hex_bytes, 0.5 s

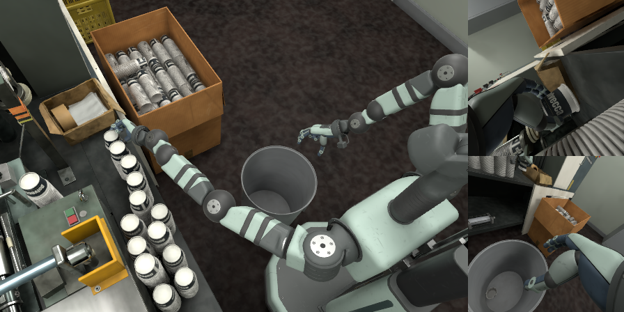R 330 1067 646, -23 93 -29, -78 0 62, 71, tips 12 -3 104, 20 80 105, 5 81 105, -8 33 55. L -356 1022 638, -87 47 -16, 18 0 -98, 43, tips 13 -11 104, 20 -67 105, 5 -66 105, -8 -35 51. Camera 1726, 4 87 49, 100 -5 0

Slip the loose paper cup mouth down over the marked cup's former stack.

8CE8025FD8008008001E980080080080080080080080080080080080060A8056FC800800800A62800800800800800800800800800800800800
